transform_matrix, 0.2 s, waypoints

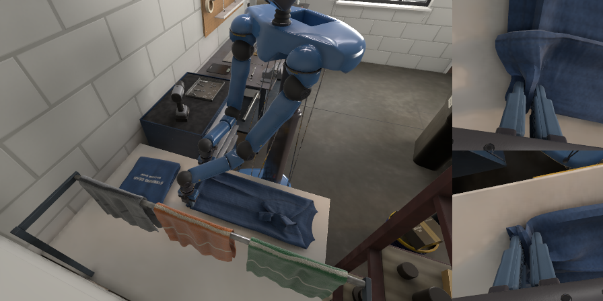R 442 18 838, 0 0 -100, -64 77 0, 12. L 616 165 837, 1 0 -100, -64 76 -1, 12. Base. Camera 720 790 1902, -31 -60 -74, -88 48 -2
right matrix: -0.766 -0.643 0.003 0.442 -0.643 0.766 0.001 0.018 -0.003 -0.001 -1.000 0.838; gripper: 0.012
left matrix: -0.764 -0.645 0.010 0.616 -0.645 0.764 -0.003 0.165 -0.006 -0.009 -1.000 0.837; gripper: 0.012
base: 0.000 0.000 0.000

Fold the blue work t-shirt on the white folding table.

right matrix: -0.768 -0.640 -0.002 0.438 -0.640 0.768 0.000 0.023 0.002 0.001 -1.000 0.834; gripper: 0.007
left matrix: -0.765 -0.644 0.000 0.611 -0.644 0.765 0.002 0.170 -0.002 0.002 -1.000 0.833; gripper: 0.005
base: -0.001 0.000 -0.001
